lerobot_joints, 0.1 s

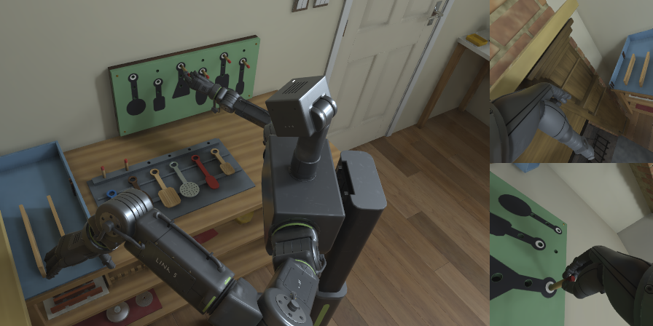R joints -32 43 46 91 24 15 -43, 385 -706 301, 51 -86 5, 77 49 42, 3, tips 13 31 104, 20 45 105, 5 49 105, -9 35 47, -18 35 43. L joints 158 53 -131 96 107 -74 35, 506 290 547, 0 0 -100, -100 0 0, 81, tips 13 10 103, 18 -89 104, 3 -90 105, -11 -90 102, -24 -88 86. Torso joints 773. Base. Camera 281 711 1276, -8 -70 -71, -99 1 10
{"right_j1.pos": -31.7, "right_j2.pos": 42.6, "right_j3.pos": 46.4, "right_j4.pos": 91.5, "right_j5.pos": 24.5, "right_j6.pos": 14.8, "right_j7.pos": -43.4, "right_grip.pos": 4, "right_thumb_x.pos": 13.1, "right_thumb_y.pos": 31.0, "right_thumb_z.pos": 103.8, "right_index_x.pos": 20.1, "right_index_y.pos": 44.6, "right_index_z.pos": 104.9, "right_middle_x.pos": 4.8, "right_middle_y.pos": 48.6, "right_middle_z.pos": 105.2, "right_ring_x.pos": -8.8, "right_ring_y.pos": 35.1, "right_ring_z.pos": 47.3, "right_little_x.pos": -18.2, "right_little_y.pos": 34.5, "right_little_z.pos": 43.1, "left_j1.pos": 157.9, "left_j2.pos": 52.7, "left_j3.pos": -130.7, "left_j4.pos": 96.4, "left_j5.pos": 107.1, "left_j6.pos": -73.6, "left_j7.pos": 34.8, "left_grip.pos": 100, "left_thumb_x.pos": 12.6, "left_thumb_y.pos": 10.3, "left_thumb_z.pos": 103.3, "left_index_x.pos": 17.7, "left_index_y.pos": -89.0, "left_index_z.pos": 104.3, "left_middle_x.pos": 3.4, "left_middle_y.pos": -89.5, "left_middle_z.pos": 105.3, "left_ring_x.pos": -10.5, "left_ring_y.pos": -90.1, "left_ring_z.pos": 102.1, "left_little_x.pos": -23.7, "left_little_y.pos": -87.9, "left_little_z.pos": 85.7, "t1.pos": 773.0, "forward.pos": 0.0, "left.pos": 0.0, "turn_left.pos": 0.0}

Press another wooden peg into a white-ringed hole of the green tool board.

{"right_j1.pos": -30.8, "right_j2.pos": 44.0, "right_j3.pos": 45.7, "right_j4.pos": 89.7, "right_j5.pos": 24.6, "right_j6.pos": 15.0, "right_j7.pos": -43.0, "right_grip.pos": 0, "right_thumb_x.pos": 13.8, "right_thumb_y.pos": 40.2, "right_thumb_z.pos": 100.8, "right_index_x.pos": 19.0, "right_index_y.pos": 41.2, "right_index_z.pos": 104.0, "right_middle_x.pos": 4.4, "right_middle_y.pos": 42.6, "right_middle_z.pos": 102.9, "right_ring_x.pos": -8.5, "right_ring_y.pos": 34.8, "right_ring_z.pos": 47.3, "right_little_x.pos": -17.8, "right_little_y.pos": 34.6, "right_little_z.pos": 43.3, "left_j1.pos": 157.8, "left_j2.pos": 52.6, "left_j3.pos": -130.7, "left_j4.pos": 96.4, "left_j5.pos": 107.1, "left_j6.pos": -73.6, "left_j7.pos": 34.8, "left_grip.pos": 100, "left_thumb_x.pos": 12.6, "left_thumb_y.pos": 10.3, "left_thumb_z.pos": 103.3, "left_index_x.pos": 17.7, "left_index_y.pos": -89.0, "left_index_z.pos": 104.3, "left_middle_x.pos": 3.4, "left_middle_y.pos": -89.5, "left_middle_z.pos": 105.2, "left_ring_x.pos": -10.5, "left_ring_y.pos": -90.1, "left_ring_z.pos": 102.1, "left_little_x.pos": -23.7, "left_little_y.pos": -87.9, "left_little_z.pos": 85.7, "t1.pos": 773.0, "forward.pos": 0.0, "left.pos": 0.0, "turn_left.pos": 0.0}
